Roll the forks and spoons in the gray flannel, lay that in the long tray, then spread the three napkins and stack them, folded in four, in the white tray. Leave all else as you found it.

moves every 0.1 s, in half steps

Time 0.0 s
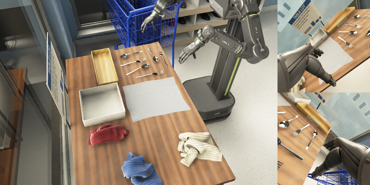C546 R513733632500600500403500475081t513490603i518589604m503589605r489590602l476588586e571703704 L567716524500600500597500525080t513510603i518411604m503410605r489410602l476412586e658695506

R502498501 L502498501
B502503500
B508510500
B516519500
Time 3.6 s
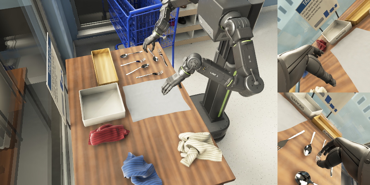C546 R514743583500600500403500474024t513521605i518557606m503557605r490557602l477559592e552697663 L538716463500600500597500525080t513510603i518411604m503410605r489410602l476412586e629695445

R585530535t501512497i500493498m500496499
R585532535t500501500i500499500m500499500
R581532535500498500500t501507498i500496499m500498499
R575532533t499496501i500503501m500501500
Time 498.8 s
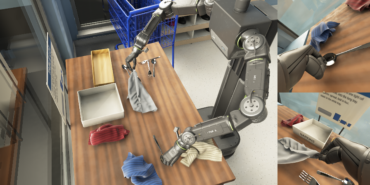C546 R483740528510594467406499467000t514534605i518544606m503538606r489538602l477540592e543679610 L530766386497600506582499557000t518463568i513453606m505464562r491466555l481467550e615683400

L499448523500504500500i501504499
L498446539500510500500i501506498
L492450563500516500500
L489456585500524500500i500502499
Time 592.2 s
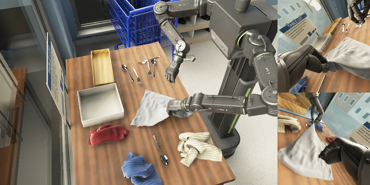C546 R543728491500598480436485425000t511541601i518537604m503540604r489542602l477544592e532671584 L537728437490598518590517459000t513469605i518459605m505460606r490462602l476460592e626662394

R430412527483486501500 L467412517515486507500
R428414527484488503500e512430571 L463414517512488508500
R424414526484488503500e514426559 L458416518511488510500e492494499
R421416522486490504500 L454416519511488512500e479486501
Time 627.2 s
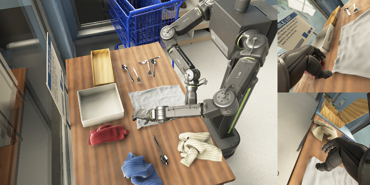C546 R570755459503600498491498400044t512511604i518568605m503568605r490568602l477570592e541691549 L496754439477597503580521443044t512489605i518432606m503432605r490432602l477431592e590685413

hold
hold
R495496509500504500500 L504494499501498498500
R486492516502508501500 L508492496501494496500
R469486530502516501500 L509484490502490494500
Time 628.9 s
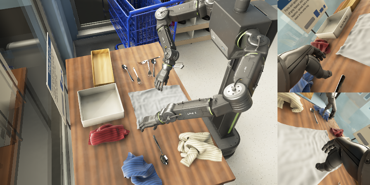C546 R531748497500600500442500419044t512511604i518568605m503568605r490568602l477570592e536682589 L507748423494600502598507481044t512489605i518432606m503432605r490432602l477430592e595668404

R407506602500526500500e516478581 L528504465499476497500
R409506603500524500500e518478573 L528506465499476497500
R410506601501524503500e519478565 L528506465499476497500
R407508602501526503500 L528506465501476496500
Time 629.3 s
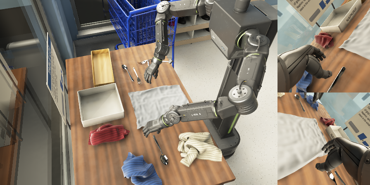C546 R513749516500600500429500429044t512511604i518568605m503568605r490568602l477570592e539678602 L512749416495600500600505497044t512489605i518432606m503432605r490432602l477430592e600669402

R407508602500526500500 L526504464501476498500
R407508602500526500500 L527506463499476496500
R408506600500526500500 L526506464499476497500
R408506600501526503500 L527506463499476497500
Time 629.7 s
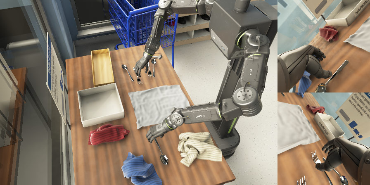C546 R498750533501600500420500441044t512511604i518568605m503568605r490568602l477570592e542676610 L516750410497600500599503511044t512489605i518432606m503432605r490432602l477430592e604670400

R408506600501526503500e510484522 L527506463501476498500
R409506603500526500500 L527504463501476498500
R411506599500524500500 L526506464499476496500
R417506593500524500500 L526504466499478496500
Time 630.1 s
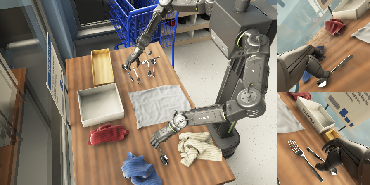C546 R483752549501600500412501453044t512511604i518568605m503568605r490568602l477570592e544673614 L520752404499600500597501524044t512489605i518432606m503432605r490432602l477430592e608670399

R427506581501520503500 L523504470499480497500
R443504563501516503500 L518502478501484498500
R462502544501512503500 L513502485
R479500525 L507500492500494500500
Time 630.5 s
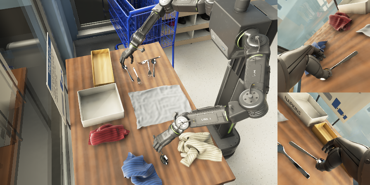C546 R473753560500600500408500461044t512511604i518568605m503568605r490568602l477570592e544673614 L523752400500600500595500533044t512489605i518432606m503432605r490432602l477430592e610671398

hold
hold
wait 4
R503498499
hold
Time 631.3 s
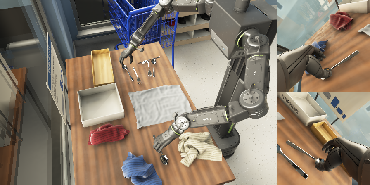C546 R472753560500600500408500462044t512511604i518568605m503568605r490568602l477570592e544673614 L523752399500600500594500533044t512489605i518432606m503432605r490432602l477430592e610671398

hold
R503500499t500499500i499501500m500499500
Rt500494501i498506501m500490496r500495499l500499500
Rt500487501i497514501m501476482r500481490l502486498
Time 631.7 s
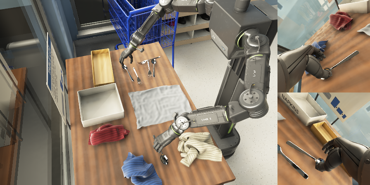C546 R472753560500600500408500462046t512508605i517572606m503561603r490564601l477569592e544674614 L523752399500600500594500533044t512489605i518432606m503432605r490432602l477430592e610671398

Rt500482500i496518499m502472466r502467471l505468486
Rt501484498i497514497m502481464r502474462l505466468
Rm501492479r502487465l503480464
Rl501494475
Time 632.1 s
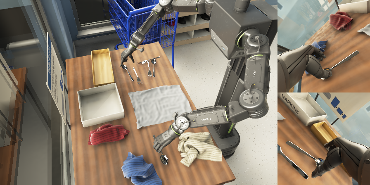C546 R472753560500600500408500462058t513490603i513586605m505536566r492534560l482532558e544674614 L523752399500600500594500533044t512489605i518432606m503432605r490432602l477430592e610671398

Rm500500496r500500493l500500488
Rr500500498
hold
Lt500503500i499496500m500506498r500502499
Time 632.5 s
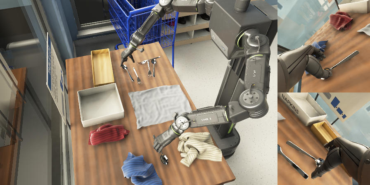C546 R472753560500600500408500462059t513490603i513586605m505537563r492534556l482532551e544674614 L523752399500600500594500533044t512489605i518432606m503432605r490432602l477430592e610671398

Lt500510501i497488501m500521487r500515493l501509499
Lt500517500i496483500m501529470r501529479l504528491
Lt500518498i496484498m502523464r502531461l506536473
Lm501510472r502518462l504525462
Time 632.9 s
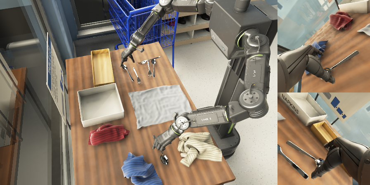C546 R472753560500600500408500462059t513489603i513586605m505537563r492534556l482532551e544674614 L523752399500600500594500533056t512507604i513413605m505462572r491465572l482464574e610671398

Lr501506476
Lm500501495r500500494l500500484
Lr500500498
Ll500499498
Lm500500499l500500499
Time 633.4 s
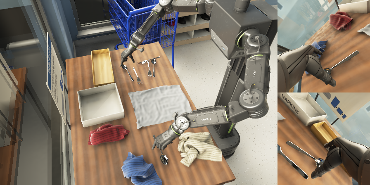C546 R472753560500600500408500462059t513489603i513586605m505537563r492534556l482532551e544674614 L523752399500600500594500533060t512511603i513412604m505464563r492466556l482467550e610671398

Lr500500499
hold
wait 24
R502504501t499508501i499496501 L503504499t501492501i500503501
R502510501500498500500t500511498i500491498 L503512499500502500500t501489498i500508499
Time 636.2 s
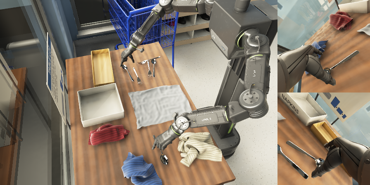C546 R472753560500600500408500462054t513494604i513584605m505537563r492534556l482532551e544674614 L523753399500600500594500533055t513506604i513414605m505464562r492467556l482467550e610671398

R498522499498496499500t500514493i500488492 L501524496t500486493i500512494
R497530497498494499500t500513487i500490489 L501534496500504500500t500487487i500512489
R495538496498492499500t500510489i500491488e486514472 L500540494500504500500t500490489i500511488
R497538497500492500500t500511493i500490493 L500542494500504500500t500489493i500510492
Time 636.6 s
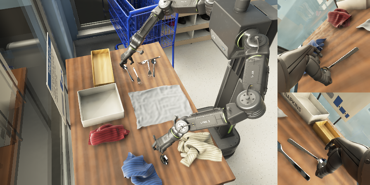C546 R472759560501600500409500458030t513510592i513569593m505537563r492534556l482532551e543676611 L523758398500600500595500531030t513490592i513431593m505464562r492467556l482467550e609673399

R497532497t501510497i501490496 L500534494500504500500t501490497i501510496
R499522497t501511499i501491499 L501524498t501489499i501510499
Rt501510500i501490500 L502512501t501490500i501511500
Ri501495500 Li501505500
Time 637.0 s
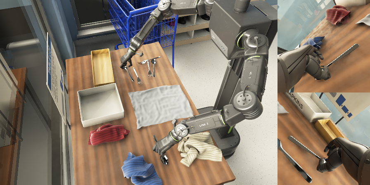C546 R471762559500600500410500457012t514522591i514557592m505537562r492534556l482532551e542677608 L523763398500600500595500530011t514478591i514443592m505464562r492467556l482467550e607676400

Ri501495500 Li500504500
Rt499495499i500497499 Lt500504500i501503500
R502500501500498500500t500500498i501491497m500500498r500500498l501501498 Lt500501498i501509497m500500498r500500498l500499498
Rt501500500i500499501m500499500r500500499l501500500 Lt500500499i500501500m500499500r500500499l501500500
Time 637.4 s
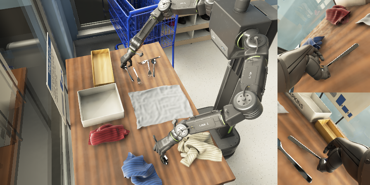C546 R471763559500600500410500456008t514523590i515551590m505537561r492534555l482533550e541678608 L523763398500600500595500530008t514477590i515449590m505464561r492467555l482467549e607676400

Ri500501501m500500501r500500501 L502498501t500497499i500503499
Rt500501500i500500501m500500501r500500501 Lt501491497i501506497m500500499r500499498l500500499
R504498501t500501500i500502500 Lt500499501i499498501m500500501r500500501l500500501
Li499496502r500500501l500500501
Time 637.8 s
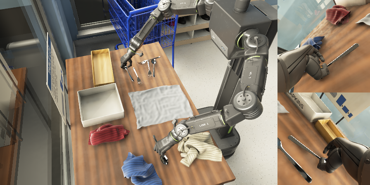C546 R471763559500600500410500456007t515525590i515553591m505536562r492534556l483532550e541678608 L523763398500600500595500530003t515472589i515450590m505463561r492466555l482467550e607676400

Ll500500501
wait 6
R502500501 L502500501
R502502501 L502502501
R502506501 L502508501e488500504
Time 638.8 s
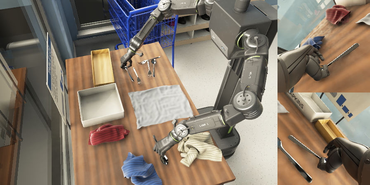C546 R471763559500600500410500456008t515525590i515554591m505536562r492534556l483532550e541678608 L523763397500600500595500530007t514475591i515446592m505463562r492466556l482467550e607676400

R504510501 L502510501
R504514501 L502512501
R502514501 L502514501
R502514501 L504516501
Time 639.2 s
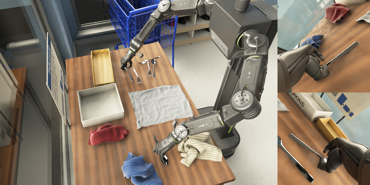C546 R471765559500600500410500456008t515525590i515554591m505536562r492534556l483532550e541679607 L523765397500600500595500530007t514475591i515446592m505463562r492466556l482467550e606676401

R502514501 L502516501
R504516499 L502514501
R504514499 L502512501
R502510501 L501510503
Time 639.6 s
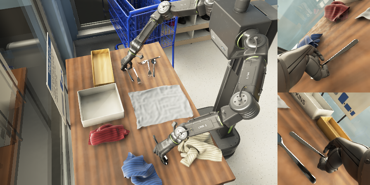C546 R471768559501600500410500456008t515525590i515554591m505536562r492534556l483532550e541681606 L523768397500600500595500530007t514475591i515446592m505463562r492466556l482467550e605678402

R502506501
hold
L502500501
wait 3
Rt500505500i500495500 Lt501494500i501505500
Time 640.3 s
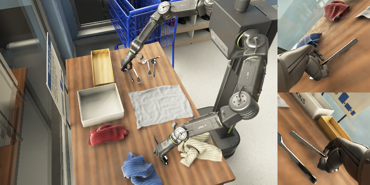C546 R471769559500600500410500456008t515525590i515554591m505536562r492534556l483532550e541681605 L523769397500600500595500530007t514475591i515446592m505463562r492466556l482467550e604679402

hold
Ri500495500 Lt500495500i500505500
Ri501495500 Li501505500
Rt500501500i501495500 Lt500499500i501505500
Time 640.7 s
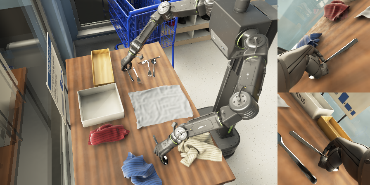C546 R471769559500600500410500456000t515530590i515548592m505536562r492534556l483532550e541681605 L523769397500600500595500530000t515469591i515452592m505463562r492466556l482467550e604679402

Rt500502500i501495500 Lt500498499i501506499
Rt500503500i501496500 Lt500500499i500502499
Rt500500499i500499499 Lt500497497i500503497m500500498r500500498l500500498
Rt500502498i500497498m500500499r500500499l500500499 Lm500500497l501500498
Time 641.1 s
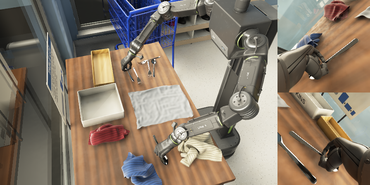C546 R471769559500600500410500456000t515530591i516545592m505536562r492534556l483532550e541681605 L523769397500600500595500530000t515469590i516455591m505463561r492466555l482467549e604679402

Rt500503497i500496497m500500497r500500497l500500498 Lt501495498i501504498r500500497
Rt500504498 Lm500500497l501500498
Rm500500497l501500498 Lr500500498
Rm500500497r500500498l501500498 Lm500500497r500500498l500500498
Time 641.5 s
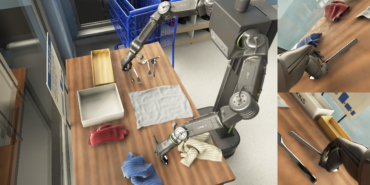C546 R471769559500600500410500456000t515530590i516544591m505537559r492534553l483533548e541681605 L523769397500600500595500530000t515469590i516455591m505463558r492467552l483467547e604679402

Rr500500498 Lr500500498l500500498
Rm500500497r500500498l500500498
Lm500500498r500499498l500499498
Rm500500498r500501498l500500498
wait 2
R502498501 L501498503r500499499l500499500
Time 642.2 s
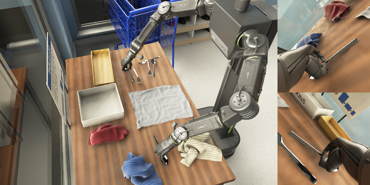C546 R471769559500600500410500456000t515530590i516544591m505537555r492534549l483533545e541681605 L523769397500600500595500530000t515469590i517455591m505463555r492466549l482466544e604679402

R502494501m500501499r499501499l500501500 L501494503
R502488501 L502488501
R504482501 L504482501
R504478501 L504478501
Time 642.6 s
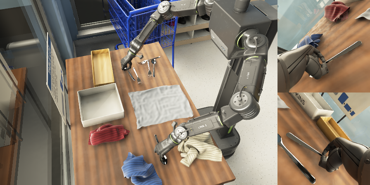C546 R471767559500600500410500456000t514530590i516544591m505538554r491535549l482533545e541680606 L523767397500600500595500530000t515469590i517456591m505463555r492465548l482465544e605678402

R504476501t501504498l500501499 L503476503
R502474501 L502474501
R502474501 L502474501
R502476501 L502476501
